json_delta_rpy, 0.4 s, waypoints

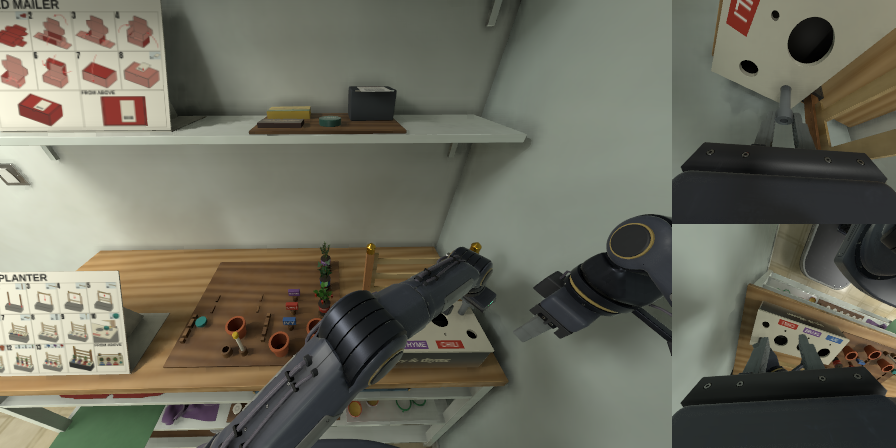R 274 -359 332, 15 7 -99, -43 90 0, 41. L 446 -384 171, 25 -42 -87, 86 50 0, 24. Base. Camera 59 -4 721, 81 -1 -59, -1 -100 0

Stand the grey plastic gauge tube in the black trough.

{"right": {"position": {"x": -0.1, "y": 0.2, "z": 0.1}}, "left": {"position": {"x": 0.1, "y": 0.7, "z": -37.8}, "grip": 0.00}}
